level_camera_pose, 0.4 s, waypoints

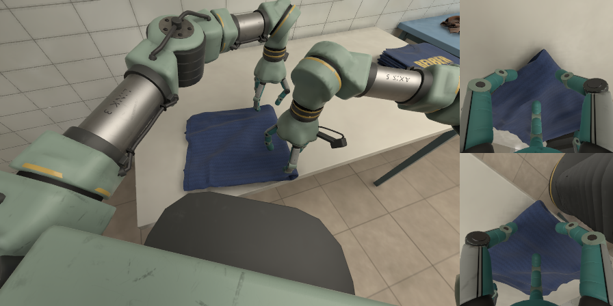R 151 411 287, -1 100 0, -92 -1 -40, 71, tips 0 -43 147, 38 22 147, -38 22 147. L 119 411 513, 0 100 -1, 99 0 -11, 71, tips 0 43 147, 38 -22 146, -38 -22 146. Base. Head 11 54. Camera 490, 0 82 58, 100 0 0
R538603322499600500408499460071t500500500i500500500m500500500 L530603378500600499599500489071t500500500i500500500m500500500 B500500500 E500500

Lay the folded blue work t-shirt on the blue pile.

R541604322500600500408500460071m500499500 L533604379500600500599500489071t500499500i500501500m500501500
